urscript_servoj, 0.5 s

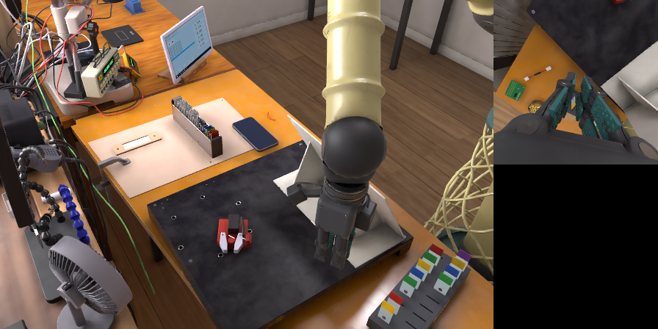R joints 131 18 34 102 -49 -51 116, 747 -93 194, 0 0 -100, -93 -38 0, 12. Torso joints 605. Base. Camera 1157 195 824, -46 -59 -67, -78 62 -1
servoj([2.2858, 0.3152, 0.5906, 1.7719, -0.8587, -0.8940, 2.0252])
rq_move(228)
set_torso([0.605])
set_base([0.000, 0.000, 0.0000])

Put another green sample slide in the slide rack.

servoj([2.3370, 0.1812, 0.5886, 1.8837, -0.8080, -0.7751, 2.3330])
set_base([0.000, 0.000, 0.0001])
